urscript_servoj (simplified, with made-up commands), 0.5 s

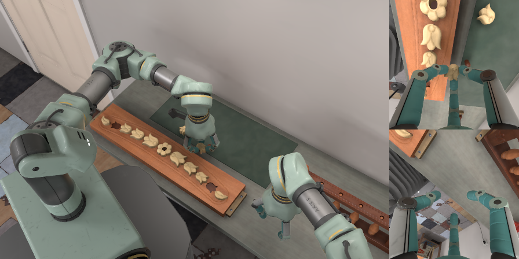R joints 108 40 -112 119 -109 89 -72, 427 -174 139, 0 0 -100, 53 -85 0, 58, tips 0 -38 146, 32 18 146, -32 18 147. L joints 77 39 -81 119 -139 117 96, 426 161 81, 0 0 -100, 54 84 0, 24, tips 0 19 147, 18 -11 147, -17 -10 146. Torso joints 261. Base. Camera 67 -439 1134, 29 51 -81, 82 -57 -7
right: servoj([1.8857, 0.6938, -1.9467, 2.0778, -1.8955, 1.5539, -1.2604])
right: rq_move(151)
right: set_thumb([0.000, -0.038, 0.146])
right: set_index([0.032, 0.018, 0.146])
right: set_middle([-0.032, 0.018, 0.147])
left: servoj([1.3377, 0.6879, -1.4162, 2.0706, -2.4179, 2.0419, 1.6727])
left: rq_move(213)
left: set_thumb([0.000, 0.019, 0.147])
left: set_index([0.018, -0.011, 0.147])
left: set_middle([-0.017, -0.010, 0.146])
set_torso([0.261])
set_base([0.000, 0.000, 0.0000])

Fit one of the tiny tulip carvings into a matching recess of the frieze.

right: servoj([1.8792, 0.7565, -1.9804, 2.0571, -1.9123, 1.5427, -1.3319])
right: rq_move(59)
right: set_thumb([0.000, -0.063, 0.146])
right: set_index([0.055, 0.031, 0.146])
right: set_middle([-0.055, 0.031, 0.147])
left: servoj([1.3164, 0.4086, -1.4341, 2.1058, -2.4949, 2.1310, 1.9374])
left: rq_move(239)
left: set_thumb([0.000, 0.014, 0.146])
left: set_index([0.012, -0.007, 0.144])
left: set_middle([-0.012, -0.007, 0.144])
set_base([0.000, 0.000, -0.0005])
